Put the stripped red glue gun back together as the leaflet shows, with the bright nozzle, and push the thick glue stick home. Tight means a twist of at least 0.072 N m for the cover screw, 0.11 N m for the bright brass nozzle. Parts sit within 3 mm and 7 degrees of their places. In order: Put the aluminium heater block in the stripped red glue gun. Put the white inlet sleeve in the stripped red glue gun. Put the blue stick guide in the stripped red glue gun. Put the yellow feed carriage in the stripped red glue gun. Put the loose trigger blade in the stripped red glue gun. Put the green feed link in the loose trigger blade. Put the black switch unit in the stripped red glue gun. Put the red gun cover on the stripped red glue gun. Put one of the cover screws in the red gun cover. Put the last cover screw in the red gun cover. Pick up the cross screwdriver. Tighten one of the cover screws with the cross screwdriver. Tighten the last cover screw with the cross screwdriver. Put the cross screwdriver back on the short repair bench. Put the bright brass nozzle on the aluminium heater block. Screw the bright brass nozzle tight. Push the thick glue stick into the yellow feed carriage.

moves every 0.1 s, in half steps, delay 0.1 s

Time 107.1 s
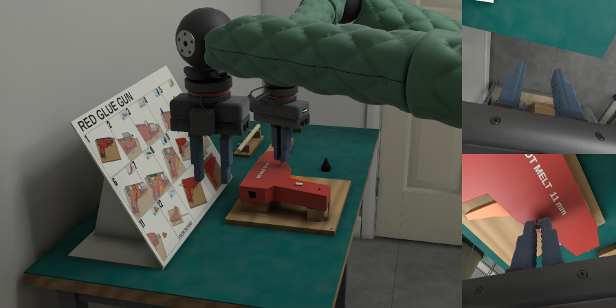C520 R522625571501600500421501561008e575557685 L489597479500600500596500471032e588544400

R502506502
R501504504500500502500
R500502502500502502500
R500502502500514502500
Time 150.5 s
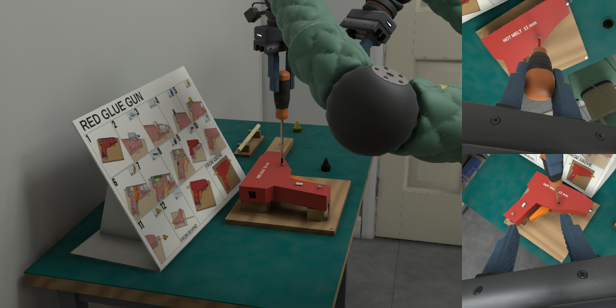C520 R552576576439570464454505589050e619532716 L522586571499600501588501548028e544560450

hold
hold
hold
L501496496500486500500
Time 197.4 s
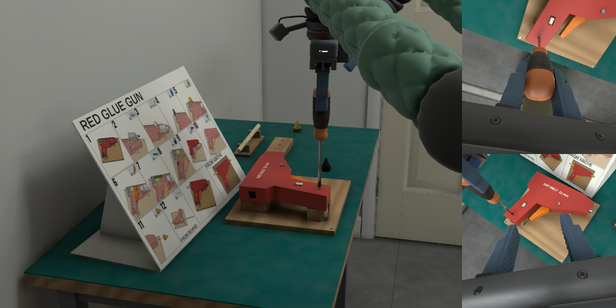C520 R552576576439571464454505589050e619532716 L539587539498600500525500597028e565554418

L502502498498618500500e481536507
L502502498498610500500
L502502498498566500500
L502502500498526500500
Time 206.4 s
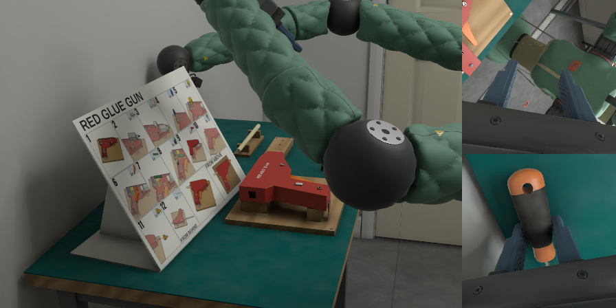C520 R462644652503600506594500466031e578566695 L526570563564571528566430528050e544575442

R500510500
R502506500
R502500498
hold
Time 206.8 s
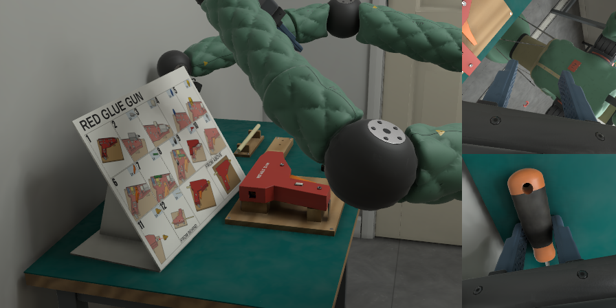C520 R462646652502600506594500466031e578568695 L526570563564571528566430528050e544575442

hold
R502498500500500500515
hold
hold
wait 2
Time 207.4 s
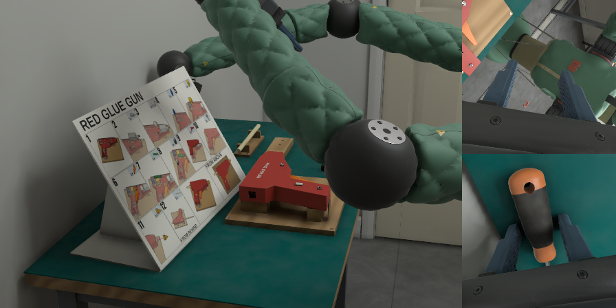C520 R462646651502600506594500466046e578568695 L526570563564571528566430528050e544575442

hold
R502484500
R502464500
R506450501
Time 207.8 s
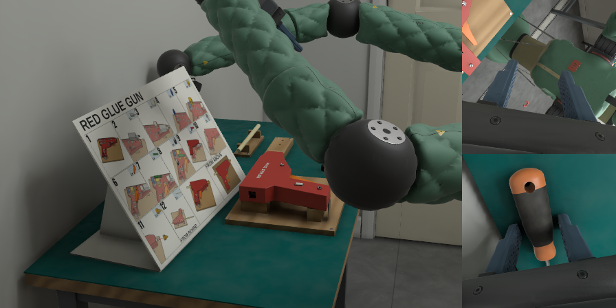C520 R462645651502600506594500466046e578568695 L526570563564571528566430528050e544575442

R515448504
R536458510506498499504
R564466520513492496500e521474517
R594478529521488492500e533466527
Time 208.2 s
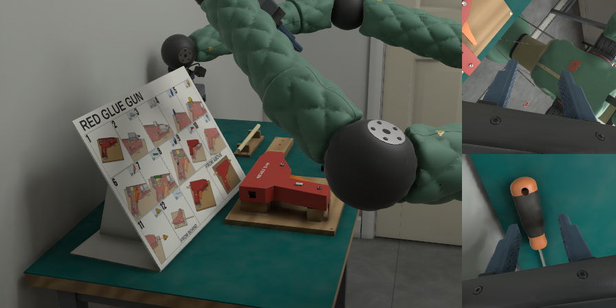C520 R467635653502600509594501467046e581563697 L526570563564571528566430528050e544575442

R616482535529484491500
R624490538533482490500
R626494539535480490500
R627496541535480492500e550468532
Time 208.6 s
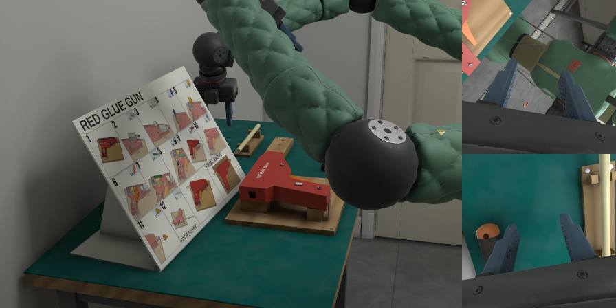C520 R490633660506595530598501479050e593554707 L526570563564571528566430528050e544575442

R627496541535482494500e550468530
R624496540535482494500e547474528
R624500540536480496500e547480528
R624504538536482496500e545486527
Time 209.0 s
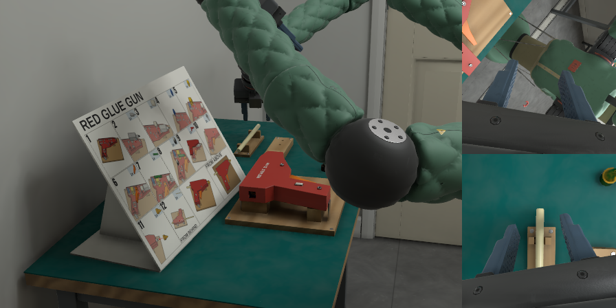C520 R516633669503584553600501494050e606546715 L526570563564571528566430528050e544575442

R616506535532484499500e541492524
R594510527526488498500e527498518
R564516518514494500500e512506510
R536516508506498499500
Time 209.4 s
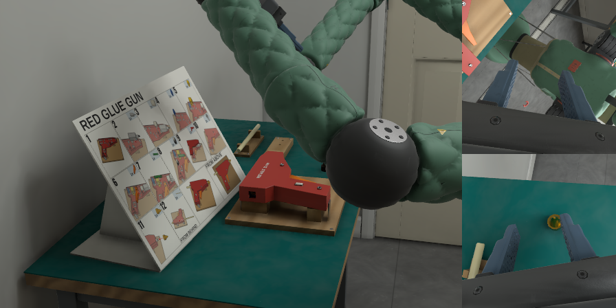C520 R538635676497572569600500505050e618543722 L526570563564571528566430528050e544575442

R517506503
R506500499502500500500
hold
hold
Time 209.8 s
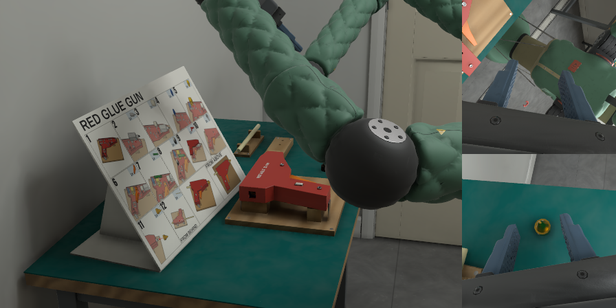C520 R541637677496571571600500505050e619544723 L526570563564571528566430528050e544575442

hold
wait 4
R503512504500500500486
R504526511
R503532516 L502498498
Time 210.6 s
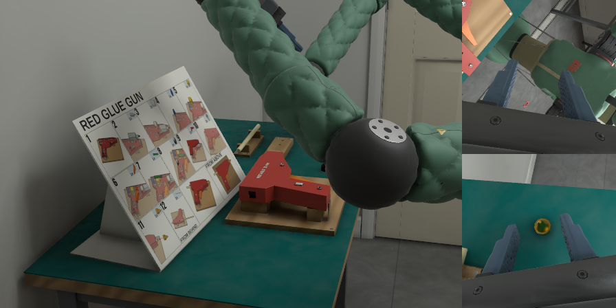C520 R541638677496571571600500505050e619544723 L526570563564571528566430528050e544575442

R502526514
R501516508
R500504502
R502498500
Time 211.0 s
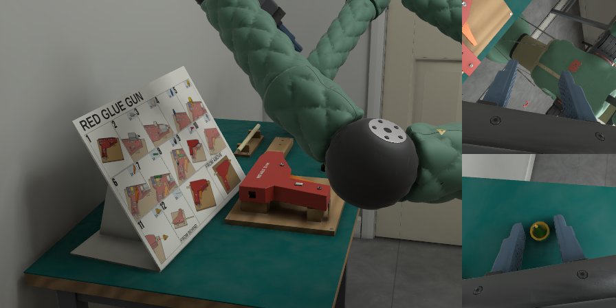C520 R541644680496571571600500505036e619548725 L526570563564571528566430528050e544575442

hold
R502496498500500500475
hold
hold
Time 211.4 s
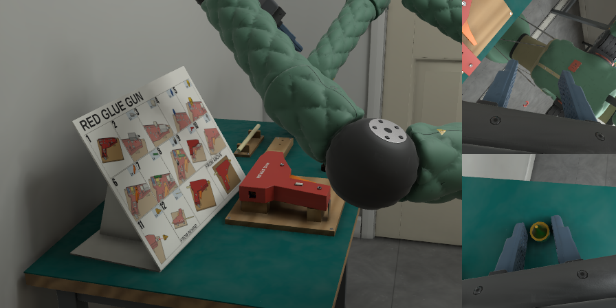C520 R541644680496571571600500505022e619548725 L526570563564571528566430528050e544575442

hold
R502496500
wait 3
R502478498
R501460496
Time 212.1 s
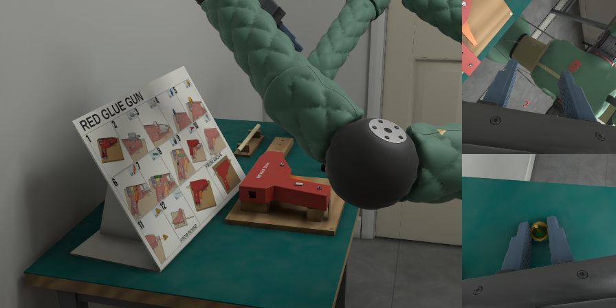C520 R541644680496571571600500505021e619548725 L526570563564571528566430528050e544575442

R499454484497498505500
R494460466491496510500
R483470434476488524500
R471478399458480540500e518548532
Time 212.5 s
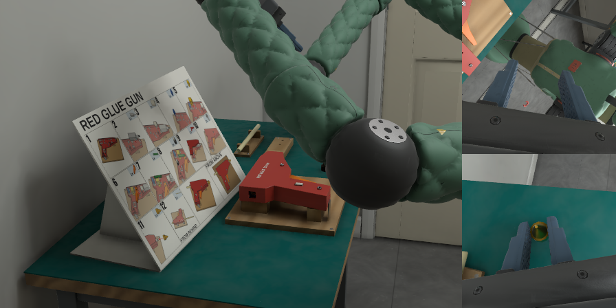C520 R540637677493573568600503506021e622545726 L526570563564571528566430528050e544575442

R465486376444474550500
R463492368434472552500
R464492362429472551500e522568533
R465492356427472549500e515572530
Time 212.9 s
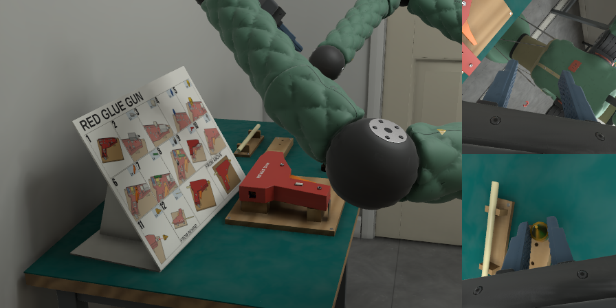C520 R533634653459584535591539514021e628556733 L526570563564571528566430528050e544575442

R467490351425470545500e506580525
R470490359424470539500e497584519
R477492378430474532500e488582510
R482496394439478525500
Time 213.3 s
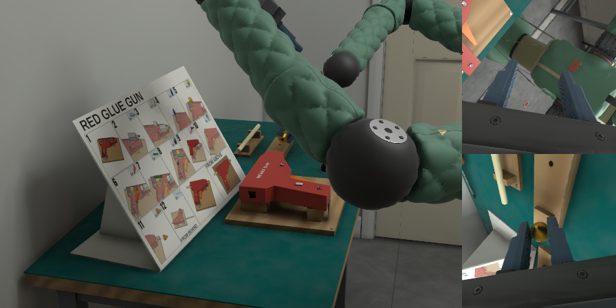C520 R525632620430567475570572498021e629574739 L526570563564571528566430528050e544575442

R486498407448480519500
R490504429466486514500
R494508452483494507500
R495506472492498503500
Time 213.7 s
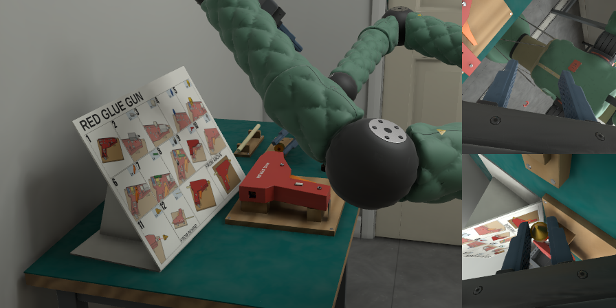C520 R522632605428548451562576483021e626586739 L526570563564571528566430528050e544575442

hold
R501498496
hold
hold
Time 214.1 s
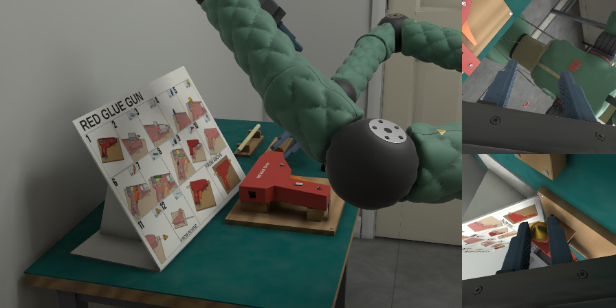C520 R522633601428545448561577481021e623589738 L526570563564571528566430528050e544575442

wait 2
R501498492e487496494
R500498486
R497498484
R498498486
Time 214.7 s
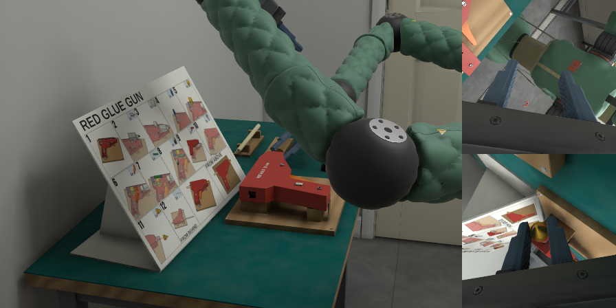C520 R521634600428546448561577481021e622589737 L526570563564571528566430528050e544575442

R498496488
R500496490
R501496492
R501498492
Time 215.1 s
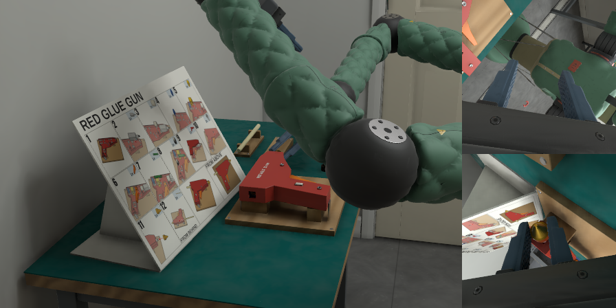C520 R521633598427546448561577481021e620589736 L526570563564571528566430528050e544575442

hold
hold
R502498498
R502498502
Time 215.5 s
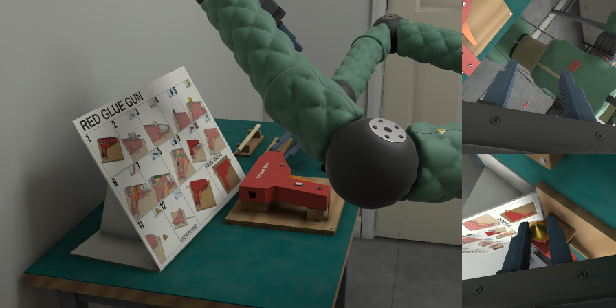C520 R521633598427546449561577481020e619589736 L526570563564571528566430528050e544575442

hold
hold
R502498498
R499498494
R499498492
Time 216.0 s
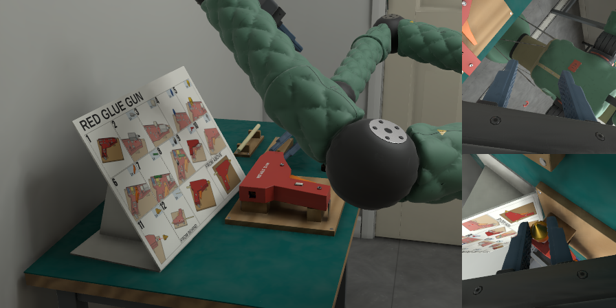C520 R520634598428546448562577481020e620590736 L526570563564571528566430528050e544575442

R501496492
R501496492
hold
hold
R504496497
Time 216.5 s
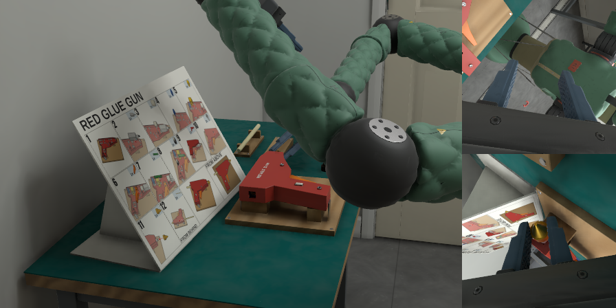C520 R520634598427546449561577481020e619590736 L526570563564571528566430528050e544575442

R506494501
hold
R504496499
R501498496
R501498494
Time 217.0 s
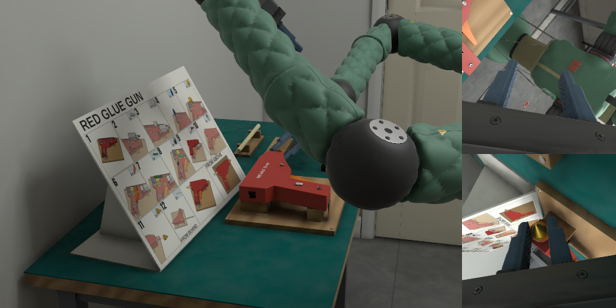C520 R521633598428546448562577481020e620590736 L526570563564571528566430528050e544575442

R499496492
hold
R501496496e491496495
Re493496497
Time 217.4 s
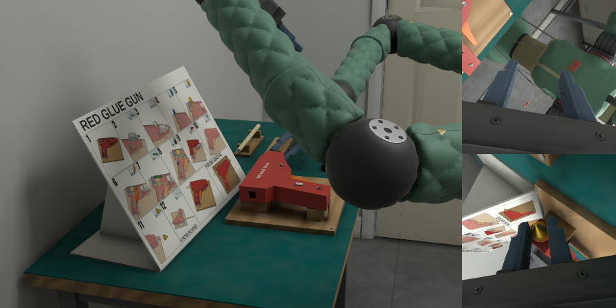C520 R521633597428546448562577481020e619590736 L526570563564571528566430528050e544575442

hold
hold
hold
R501498496
R501498494
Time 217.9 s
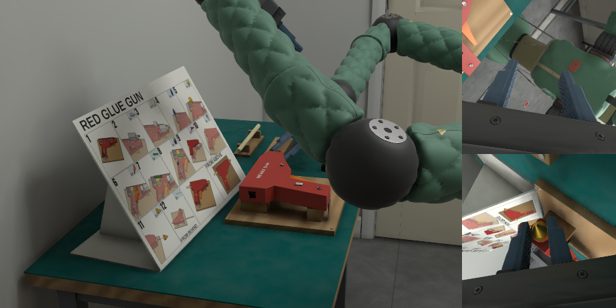C520 R521633597428546448561577481020e619589736 L526570563564571528566430528050e544575442

hold
R501498494498500498500
R501498494496500490500
R501498494492500479500
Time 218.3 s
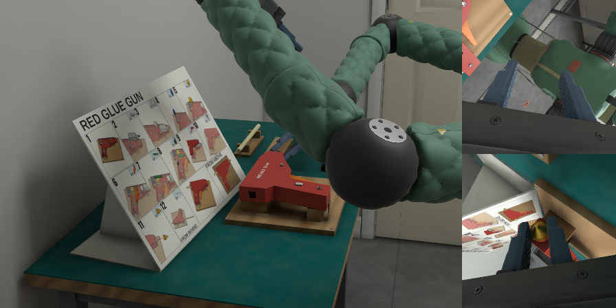C520 R521633597428546448562576481020e618589735 L526570563564571528566430528050e544575442

R501500494490500465500e485442486
R503500493486500456500
R503500493486500454500
R503498493486500454500
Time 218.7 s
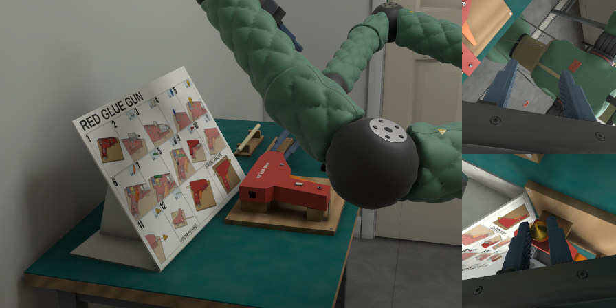C520 R521634597439557445577559476020e617579734 L526570563564571528566430528050e544575442

R503498495484500452500e479496485
R503498493483500450500e477546496
R503498493483500448500e473566496
R503498493480502441500
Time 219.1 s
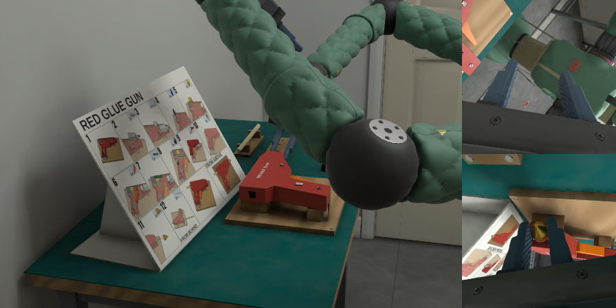C520 R521634597462569438592526472020e615576732 L526570563564571528566430528050e544575442

R505498493476502429500
R505496493474500419500
R505496493473500413500e446556467
R505496493474500421500
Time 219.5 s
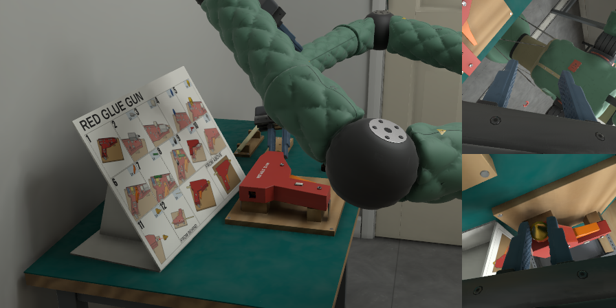C520 R522634596498569427592473472020e609587729 L526570563564571528566430528050e544575442

R505496493479502439500
R503494493487502462500
R503496495495500483500
R503496495499500496500
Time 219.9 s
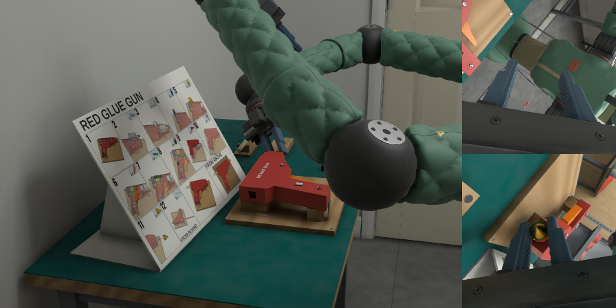C520 R523633596526551418569431479020e603595725 L526570563564571528566430528050e544576442

hold
hold
hold
R501500496510498523511e498484498
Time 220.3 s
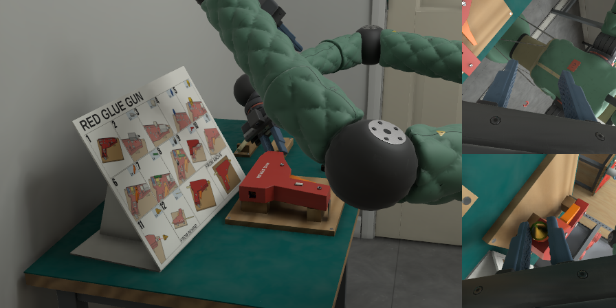C520 R523633596526551418569430479020e603595725 L526570563564571528566430528050e544576442

R500500498521496549500
R500500498532494572500
R498502502540496582500e519432507
R496496503540498582500
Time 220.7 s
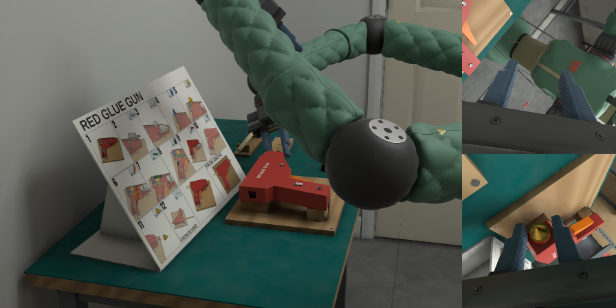C520 R522634596506570429590465472031e605588727 L526570563564571528566430528050e544575442

R496496503537498575500
R496498503533500565500
R496498503528502560500e504450489
R496496503525504554500e500456488
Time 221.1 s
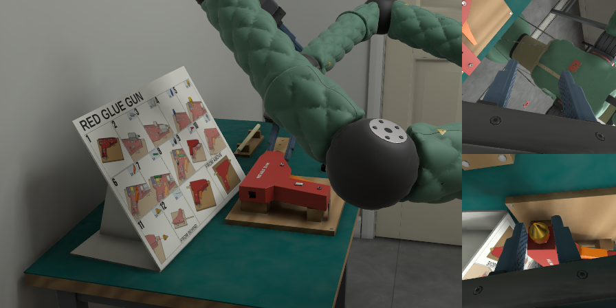C520 R521634597461578451592528472031e611570728 L526570563564571528566430528050e544575442

R498496500525504553500
R498496500525504553500e486540500
R498496500525504553500e483572507
R498496502523506549500e480580503
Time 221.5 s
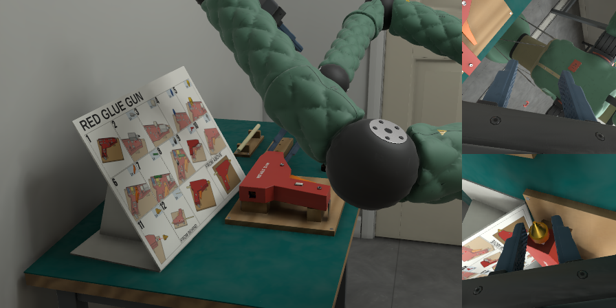C520 R521634597435567464576561477031e611570728 L526570563564571528566430528050e544575442

R498494500517506538480
R500494500504504510500
R502496498494500477500
R504500497486500456500
